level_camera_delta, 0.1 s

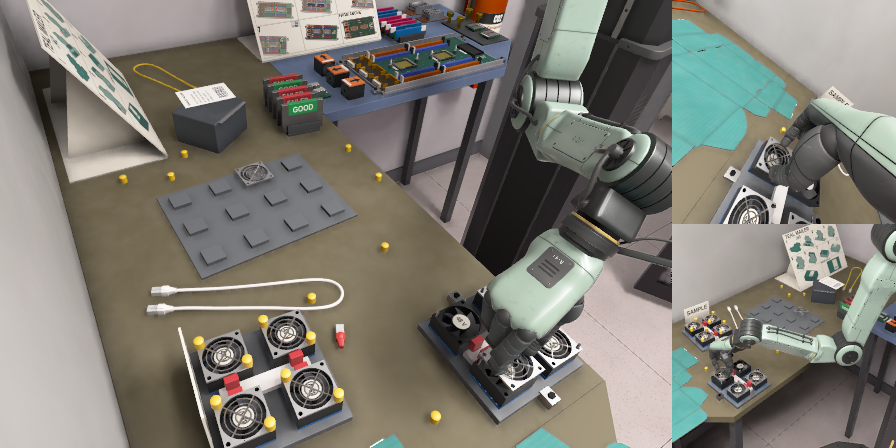R 256 514 312, 1 100 -3, -86 0 -51, 23, tips 19 26 149, 20 83 150, 8 54 76, -13 51 68. Base. Camera 594, 4 69 73, 100 -5 0

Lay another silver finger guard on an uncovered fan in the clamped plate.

R499501499499500499485t500510499i501491498m500500500r500499501
